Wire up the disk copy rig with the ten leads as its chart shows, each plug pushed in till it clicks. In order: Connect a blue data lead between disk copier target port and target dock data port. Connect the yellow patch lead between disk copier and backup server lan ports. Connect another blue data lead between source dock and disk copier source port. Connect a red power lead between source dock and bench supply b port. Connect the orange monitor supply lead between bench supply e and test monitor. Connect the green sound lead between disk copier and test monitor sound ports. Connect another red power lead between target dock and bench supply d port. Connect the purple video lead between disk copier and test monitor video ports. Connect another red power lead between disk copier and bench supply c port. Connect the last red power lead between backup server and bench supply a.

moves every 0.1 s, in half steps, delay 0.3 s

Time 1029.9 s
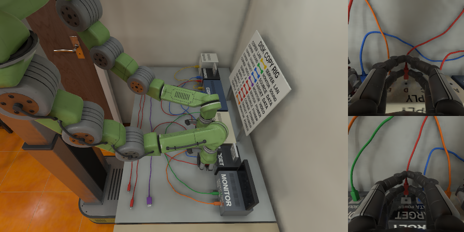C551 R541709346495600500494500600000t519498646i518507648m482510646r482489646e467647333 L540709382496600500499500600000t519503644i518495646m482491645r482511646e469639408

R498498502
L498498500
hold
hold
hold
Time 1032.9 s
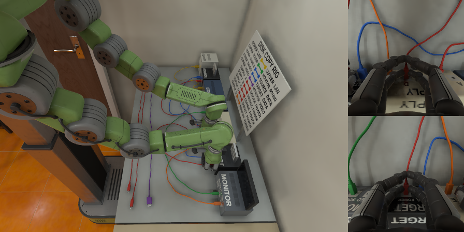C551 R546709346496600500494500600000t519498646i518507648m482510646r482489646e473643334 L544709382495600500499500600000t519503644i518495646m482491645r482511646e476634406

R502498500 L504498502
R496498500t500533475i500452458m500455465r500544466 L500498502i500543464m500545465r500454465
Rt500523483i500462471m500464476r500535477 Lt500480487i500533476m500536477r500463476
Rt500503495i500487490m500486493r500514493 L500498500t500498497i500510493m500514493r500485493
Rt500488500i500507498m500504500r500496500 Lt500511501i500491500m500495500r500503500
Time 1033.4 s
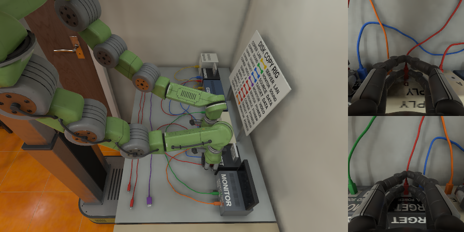C551 R546709346496600500494500600000t519498646i518507648m482510646r482489646e472644334 L544709382495600500500500600000t519503644i518495646m482490645r482511646e475634406

Rt500485501i500511499m500506501r500494501 Lt500513502i500489501m500493501r500505500
Rt499485502i500513501m500507501r500494501 Lm500492501r500505500
Rt500493501i500508501r500495501 Lt500505502r500504501
Rt500499500i500502500m500502500r500499500 Lm500498501r500502501
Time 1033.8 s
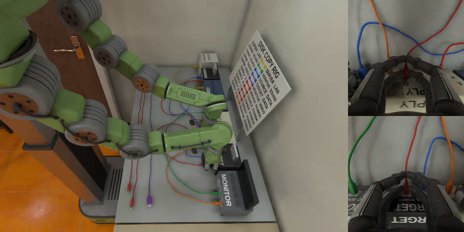C551 R546709346497600500494500600005t519489646i518510645m482513646r482486646e471644334 L545709382495600500500500600006t519512645i518490645m482487646r482514646e475635406

R494494502t500502500i500499500 L494494502m500501500r500500501
R492478502r500501500 L492478502r500499500
R488462498500504500500t500497500i500503500m500504500r500497500 L486462508500496500500t500502500i500497501m500498500r500502500
R473462481500514500500 L469462533500484500500t500504500i500495501m500496500r500504500
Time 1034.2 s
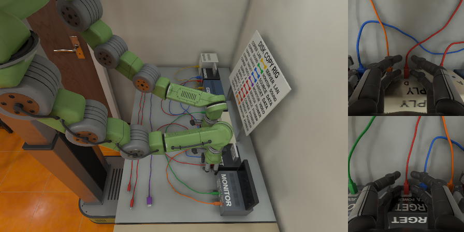C551 R546709346497600500494500600019t519482646i518517646m482517646r482483647e471645334 L545709382495600500500500600017t519517647i518484646m482482647r482518647e475635406

R455474463500526500500t500497500m500503500 L448474562500472502500t500502500i500497500m500498500r500502500
R445484452500534500500t500494500i500507500m500506500r500494500 L436486580500464502500t500506500i500493500m500494500r500506500
R442490448500538502500t500497500i500504500m500503500r500497500 L433492586500462500500t500501500i500498500m500499500r500501500
R442496448498538502500t500493500i500508500m500507500r500492500 L433498586500460500500t500506500i500493500m500493500r500507500
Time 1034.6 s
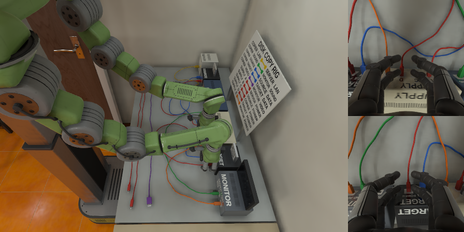C551 R541702342497600501504499600024t519480646i518519646m482520647r482480647e466648332 L539702389495600500489500599023t519520647i518481647m482480647r482520647e467639411

R443498450498538502500t500498500i500503500m500503500r500497500 L435500584502460502500t500501500i500499500m500498500r500502500
R445500454500538502500t500495500i500505500m500506500r500494500 L438500578502460502500t500507500i500493500m500493500r500507500
R447500456500538502500 L440502574502460502500
R447500458498538500500m500503500 L440502570502460502500
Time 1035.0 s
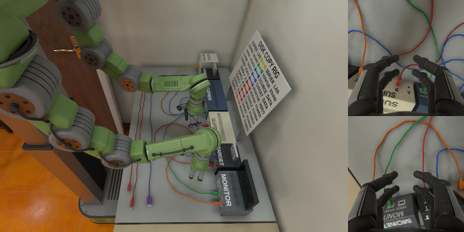C551 R530701333498600501527500596035t519474647i518525646m482525647r482475647e457652328 L527701404497600498466501594031t519524647i518476647m482476647r482524647e455645418

R447502460498538500500 L440502568502460502500e443508516
R447502462500538502500 L440504566502460500500e444506514
R447502462500538502500e460514495 L440504566500460500500e446504510
R449502462498538502500 L440504566500460502500
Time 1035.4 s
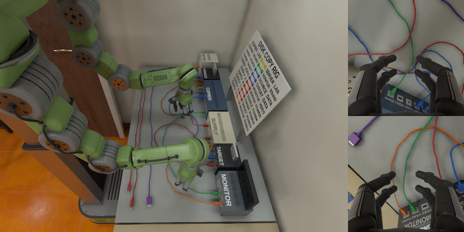C551 R519701324498600502553500585042t519471647i518529646m482529647r482471647e447656325 L515701419497600497440500580042t519529647i518471647m482471647r482529647e442650423

R449502462498538500500 L442502566502460502500
R449500462500538500500 L442500566502462500500
R447502462500538502500 L440502566502462500500
R449502462500536502500 L440502566502460502500
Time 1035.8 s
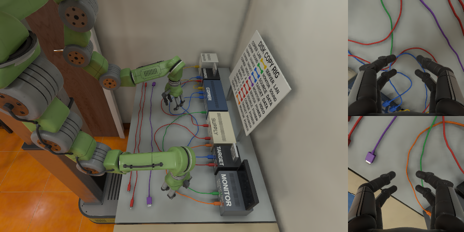C551 R508701316498600502574500567042t519471647i518529646m482529647r482471647e437658324 L503701433498600496420501560043t519529647i518471647m482471647r482529647e430651426

R449502460498536500500 L442504566502460502500
R449502460498538500500 L444504566502460500500
R453504461498538500500 L448504566502462500500
R465510457500536502500 L458510567502462502500
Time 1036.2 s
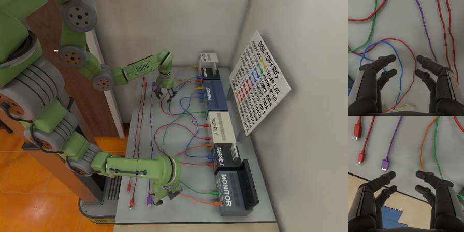C551 R496702307499600503591500541042t519471647i518529646m482529647r482471647e425659325 L489702449499600496405500531043t519529647i518471647m482471647r482529647e419652424

R479514453500534502500 L474514565502464502500
R491514460498528500500 L488514556502472502500
R497512472498518500500 L497510540502480500500
R498506484498508500500 L497506520502490500500
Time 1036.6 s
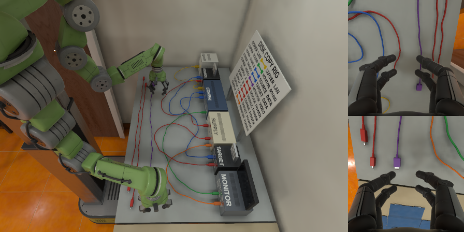C551 R489703299500600503598500519042t519471647i518529646m482529647r482471647e421660326 L481703461500600496400500507043t519529647i518471647m482471647r482529647e417652423

hold
R498498500500502500500
R498498500 L498498500
R498498500500500500500
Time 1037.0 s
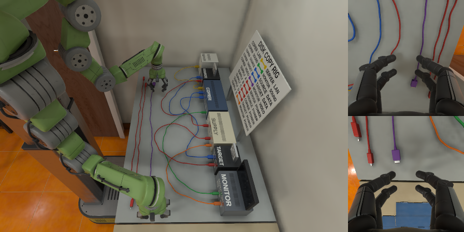C551 R489705294500600502600500507042t519471647i518529646m482529647r482471647e422660326 L481706468500600496400500495043t519529647i518471647m482471647r482529647e419653424

hold
hold
hold
hold
L498500498
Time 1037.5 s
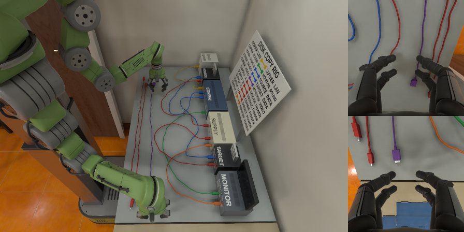C551 R489705294500600503600500507042t519471647i518529646m482529647r482471647e422660326 L481705468500600497400500495043t519529647i518471647m482471647r482529647e419653424

hold
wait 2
B499504500
B495515500
R498498502 B489530500
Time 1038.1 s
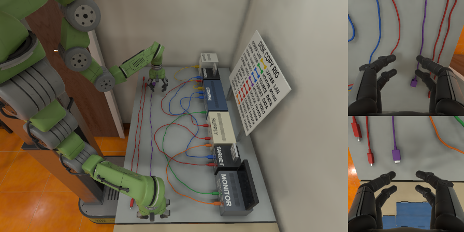C551 R489705294500600503600500507042t519471647i518529646m482529647r482471647e422660326 L481706468500600497400500495043t519529647i518471647m482471647r482529647e419653424

B485540500
B485541501
B488533501
B494519500
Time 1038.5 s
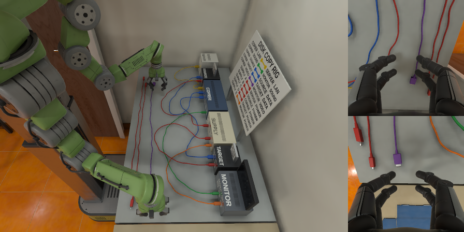C551 R486706301499600503600500507042t519471647i518529646m482529647r482471647e418660337 L478705475500600498400500495043t519529647i518471647m482471647r482529647e415653435

hold
hold
hold
hold
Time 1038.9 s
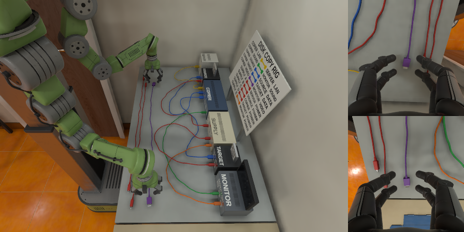C551 R480704316500600501600500507042t519471647i518529646m482529647r482471647e415660346 L472706490501600496400501495043t519529647i518471647m482471647r482529647e412653444

hold
hold
hold
hold
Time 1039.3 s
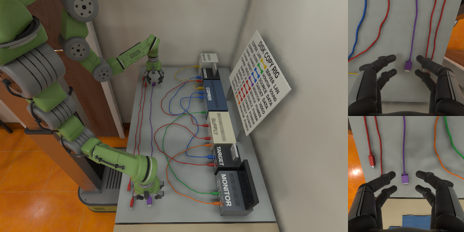C551 R482706312499600503600500507042t519471647i518529646m482529647r482471647e415660345 L474705486500600498400500495043t519529647i518471647m482471647r482529647e412653443

hold
hold
R498516498500496500500t500504500i500497500m500496500r500504500 L494508498500508500500t500495500i500505500m500505500r500495500
R494532500500490500500t500505500i500496500m500495500r500505500 L490520498500516500500t500494500i500506500m500506500r500494500
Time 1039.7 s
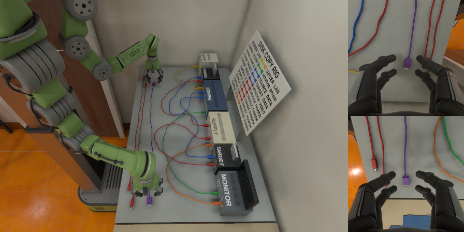C551 R482705314500600502600500507042t519471647i518529646m482529647r482471647e415660345 L473706488500600497400500495043t519529647i518471647m482471647r482529647e412653444

R494536500500490500500t500505500i500496500m500495500r500505500 L486528498500520500500
R494534500500494498500t500501500i500499500m500499500r500501500 L488530498502522500500t500492498i500511497m500510497r500489497
R496528498500496498500t500506498i500491498m500491497r500509497 L492530498502514500500t500499500i500502500m500501500r500499500
R498524498t500501500i500499500m500498500r500502500 L496528498500506498500
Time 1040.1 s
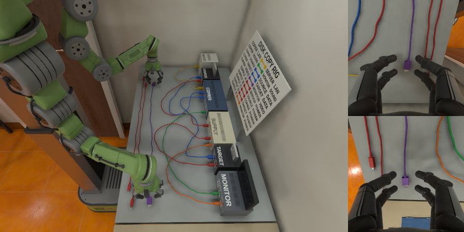C551 R481710313499600503599501511036t519475647i518526646m482526647r482474647e414660346 L472708487500600497400500502034t519525647i518475647m482475647r482525647e411654443

R500520500t500504499i500495499m500494499r500506499 L498524500500502498500m500497501
R498518500t500509498i500488497m500488497r500512497 L498522500t500501500i500498500r500502500
R498510500t500499501i500501501m500502501r500498501 L498512500
hold
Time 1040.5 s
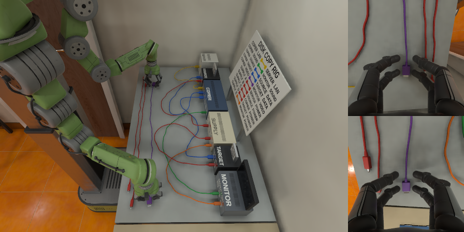C551 R481715313500600503599500514027t519478646i518522646m482521646r482479646e413660346 L471715487500600497401500511028t519522647i518478647m482478647r482522647e410655442

Rm500507502r500493502
R498500500t500502500i500499501m500499501r500501501 Lt500497500i500503500m500503500r500497500
Rt500505500i500496500m500496500r500504500 L498500500t500495500i500505500m500505500r500495500
R498502500t500505500i500495500 Lt500495500
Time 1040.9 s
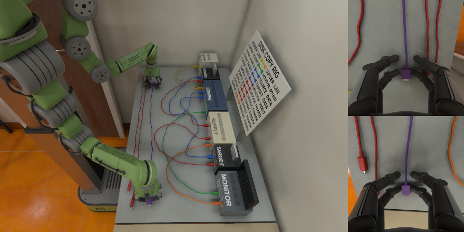C551 R481717313500600503599500514023t519480646i518519646m482520646r482481646e413660346 L471717487500600497401500511030t519523647i518477647m482477647r482523647e410655442

Rt500505500i500495500m500495500r500505500 Lt500495500i500505500m500505500r500495500
Rt500505500i500495500m500495500r500505500 L500500500t500495500i500505500m500505500r500495500
Rt500505500i500495500 Lt500495500i500505500m500505500r500495500
Rt500505500i500495500m500499500r500505500 Lt500495500i500505500m500500499r500499500
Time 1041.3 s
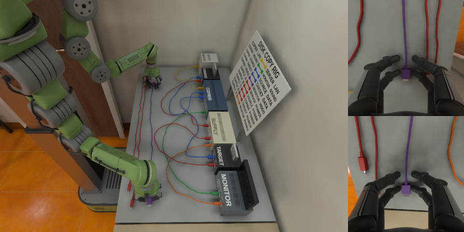C551 R481717313500600503599500514019t519483647i518518646m482519646r482481646e413660346 L471717487500600498401500511021t519518647i518481647m482481647r482519647e410655442

Rt500505500i500495500r500501500 Lt500495500i500505500m500499500
Rt500505500i500495500 Lt500495500i500505500r500500499
Rt500505500i500495500 Lt500495500i500505500
Rt500505500i500495500 Lt500495500i500505500
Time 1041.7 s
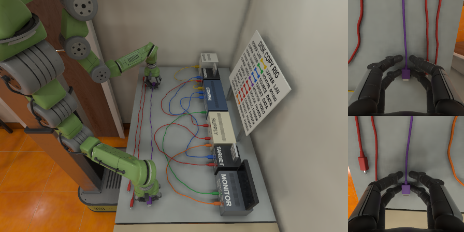C551 R481717313500600502599500514009t519488647i518513647m482517647r482482647e413660346 L471717487500600498401500511011t519513647i518486647m482483647r482518647e410655442

Rt500505500i500495500 Lt500495500i500505500
Rt500506500i500494500 Lt500494500i500506500
Rt500506499i500493499 Lt500493499i500507499
Rt500503499i500494499 Lt500494499i500508499
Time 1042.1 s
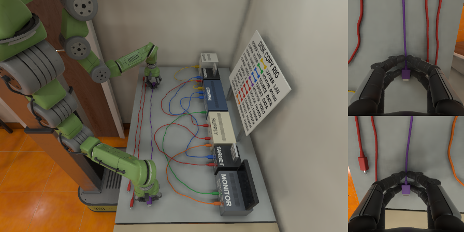C551 R481717313500600502599500514000t519494647i518508647m482517647r482482647e413660346 L471717487500600498401500511000t519507647i518492647m482482647r482518646e410655442

Rt500517491i500477487m500479491r500522491 Lt500490495i500514494m500512496r500490497
Rt500529481i500461472m500462478r500539478 Lt500476486i500532480m500531485r500470486
Rt500537472i500451457m500452465r500548465 Lt500465475i500546462m500545470r500456472
Ri500453458 Lt500464473i500548457m500547466r500453467
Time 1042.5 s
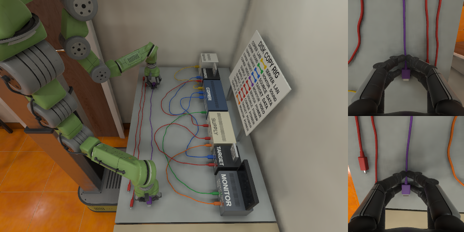C551 R481717313500600503599500514000t518494648i518507648m482517647r482482647e413660346 L471717487500600498401501511000t519505649i518492649m482482647r482518646e410655442

Rm500454466
Lt499466474
Lr500455468
hold
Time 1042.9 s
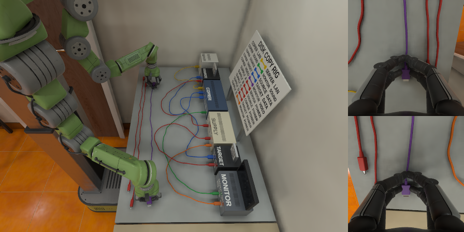C551 R481717313500600503599500514000t518498646i518506647m482514646r482484646e413661346 L471717487500600497401500511000t519502647i518494648m482485646r482515646e410655442

Rt500534474
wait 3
R498496500 L498494500
R498488500 L498486498
R500476504 L498476496
R498470508 L498472492
R496468512 L498470488
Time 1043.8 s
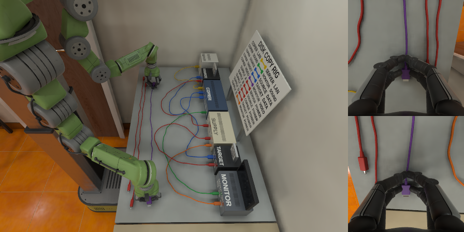C551 R481717313500600503599500514000t518498646i518507647m482514646r482484646e413661346 L471717487500600497401500511000t519502647i518493648m482485646r482515646e410655442

R496470514 L498468486
R498474514 L496474486
R498480512 L496478488
R498488508 L496488492
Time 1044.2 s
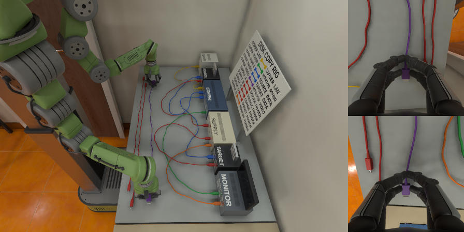C551 R481712314500600503599500514000t518498646i518507647m482514646r482484646e412660346 L471711485500600498401501511000t519502647i518493648m482485646r482515646e409654441

hold
hold
hold
hold
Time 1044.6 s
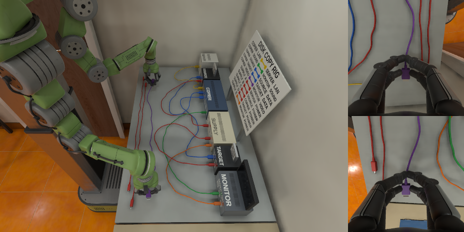C551 R481707317500600503599500514000t518498646i518507647m482514646r482484646e412660347 L470707483500600498401500511000t519502647i518493648m482485646r482515646e408653440

hold
R498500500
L498500502
R498500500
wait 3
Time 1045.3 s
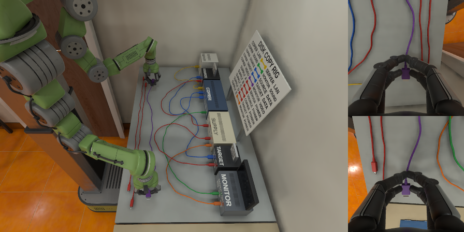C551 R480707317500600503599500514000t518498646i518507647m482514646r482484646e412660347 L470707483500600498401500511000t519502647i518493648m482485646r482515646e408653441

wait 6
R510496500500492500500 L510496490500508500500
R522492503500482500500 L525492479500518500500
R536488505500472500500 L541490469500528500500
R546486505502466500500 L549488461500534500500
R550486506502462500500 L555484458500538500500
R550486506502460500500 L555484458498538500500
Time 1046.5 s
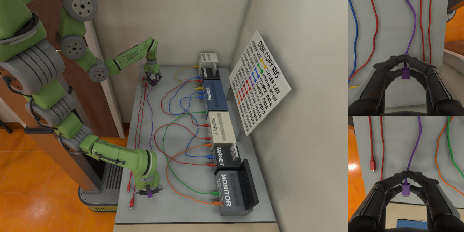C551 R483707317499600503598500520000t518498646i518507647m482514646r482484646e414660346 L473706481500600498401500517000t519502647i518493648m482485646r482515646e409653441

R550488506502460500500 L555488458498538500500
R548490505502460500500 L555492458498538500500
R548494505500460500500 L555494456498540500500
R550496506500462500500 L555496456498540498500
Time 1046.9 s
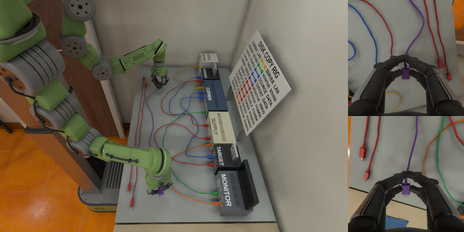C551 R493704318498600504589500545000t518498646i518507647m482514646r482484646e424659342 L484704472498600498409499542000t519502647i518493648m482485646r482515646e415652445

R550498506502462500500 L555498458498538498500
R550498506502460500500 L555500458498538500500
R550498508500460500500 L555500458500538500500
R548500507500462498500 L555500458500538498500
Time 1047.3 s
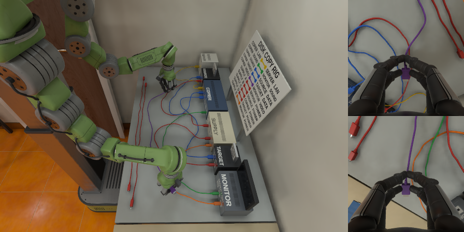C551 R504703319496600503573501569000t518498646i518507647m482514646r482484646e434657339 L496703463497600498425499566000t519502647i518493648m482485646r482515646e424651447

R548500507500462498500 L553500458498538498500
R548498505500460500500 L553500458498540500500
R550498506502460500500 L555498456498540500500
R550500506502462500500 L555498456498538498500
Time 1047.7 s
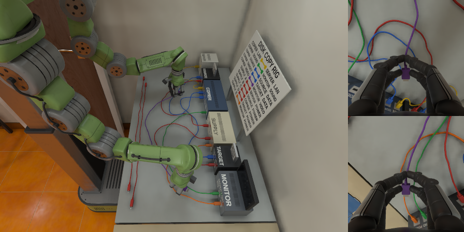C551 R515703321495600503550500587000t518498646i518507647m482514646r482484646e444654338 L508703454496600499446499584000t519502647i518493648m482485646r482515646e434649446

R550500506500462500500 L555500458500538498500
R548500505500462500500 L555502460500538498500
R552504508500464498500 L557506462498534498500
R552512508500470498500 L557514468498528500500
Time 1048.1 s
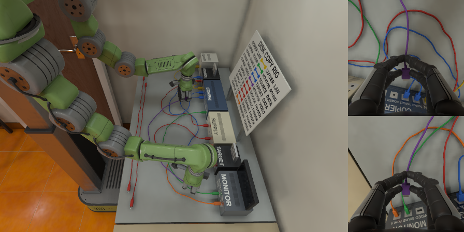C551 R525704322493600502523500597000t519498646i518507647m482514646r482484646e455650337 L520703445495600499473500596000t519502647i518493648m482485646r482515646e446646444

R546520505500482498500 L547520483500516498500
R534522503 L534522495500506498500
R516514500500498498500 L516514500
R502502500
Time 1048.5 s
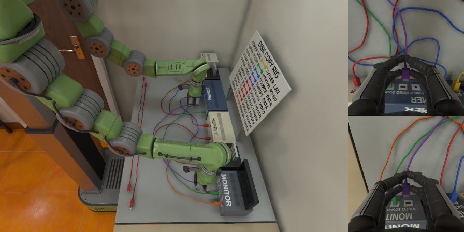C551 R537706323492600500497500600000t519498646i518507647m482514646r482485646e465643336 L533705437495600500497500600000t519502647i518493648m482485646r482515646e459641441

hold
L496498502
hold
hold
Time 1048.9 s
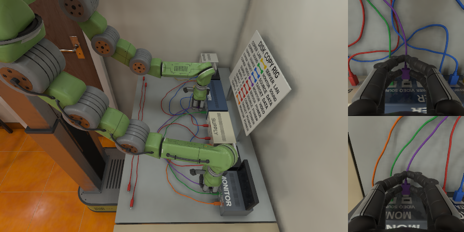C551 R542709323492600500494499600000t519498646i518507647m482514646r482485646e470640336 L538709436495600500500500600000t519502647i518493648m482485646r482515646e463639441

L500500502
R500498502
L498498502
hold
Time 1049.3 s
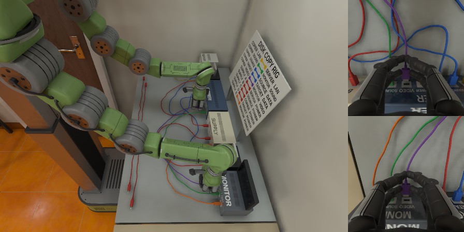C551 R542709323493600500494499600000t519498646i518507647m482514646r482485646e470640336 L538709436495600500500500600000t519502647i518493648m482485646r482515645e463639441

hold
R498496502 L498498502
R502496504 L502496504500500502500
R506494504 L506496504498500504500
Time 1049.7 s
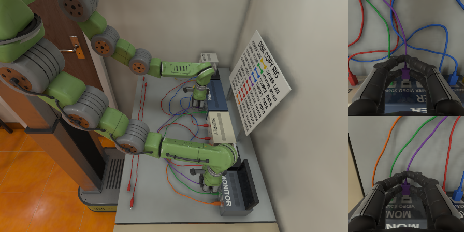C551 R542709323493600500494499600000t519498646i518507647m482514646r482485646e470640336 L538709436495600500500500600000t519502647i518493648m482485646r482515645e463639441

R506496502 L508496502
R508498502 L508498502
R508498500 L506498500
R508496500 L506498500
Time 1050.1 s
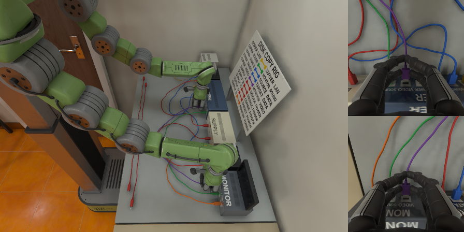C551 R543708324493600500494499600000t519498646i518507647m482514646r482485646e471639336 L539708436494600500500500600000t519502647i518493648m482485646r482515645e465638441

R508498500 L508498500
R510498502 L510498502
R512498502 L512498502
R514498500 L516498502
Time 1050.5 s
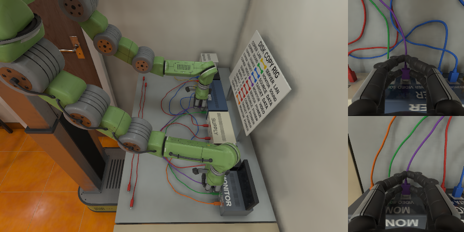C551 R545709324493600500494499600000t519498646i518507647m482514646r482485646e473637336 L540708436493600499500501600000t519502647i518493648m482485646r482515645e468636441

R516496500r500547466 L516498502
R516496502 L516498502
R512498502
hold
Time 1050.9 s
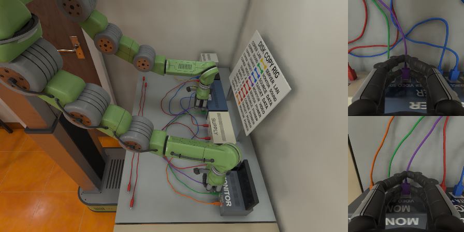C551 R546709324492600500494499600000t519498646i518507647m482514646r482485646e475635336 L542708436493600499500501600000t519502647i518493648m482485646r482515645e470634441

hold
R502498500 L502498502
R498498500t500533475i500453459m500455468r500546467 L498498502t500466474i500548459m500546467
R498498500t500523484i500463473m500464479r500537478 Lt500477483i500537472m500537478r500465479
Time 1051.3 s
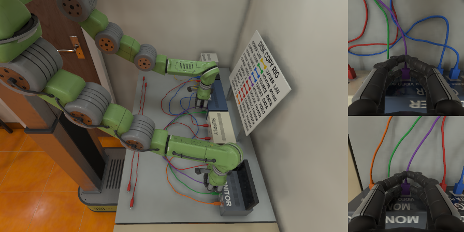C551 R547709324492600500494499600000t519498646i518507647m482514646r482484646e477633336 L543708436493600499500501600000t519502647i518493648m482485646r482515645e471633441

Rt500500496i500490492m500486494r500515494 L498498502t500500495i500510491m500515493r500487494
Rt500483500i500511499m500504501r500497500 Lt500516499i500488498m500497500r500504500
Rt500481501i500515500m500507501r500494501 Lt500519501i500484500m500494501r500506501
R498498502i500517501m500507500r500494500 Lt500515502m500494500r500507501
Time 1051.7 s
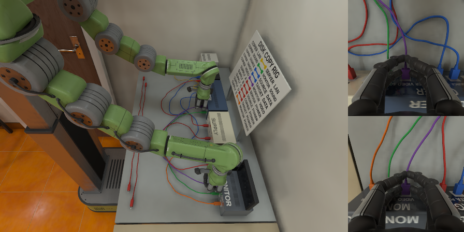C551 R546709324493600500494499600000t519498646i518507648m482514646r482484646e475635336 L542708436493600499500501600000t519503646i518494648m482485646r482515646e470635441

Rt500493501i500509501m500506500 Li500491501m500495500
Rt500499500m500502500r500499500 Lt500501500m500498500r500502500
R496494500 L494494500m500501500
R492476500m500499500 L492478500m500501500r500499500
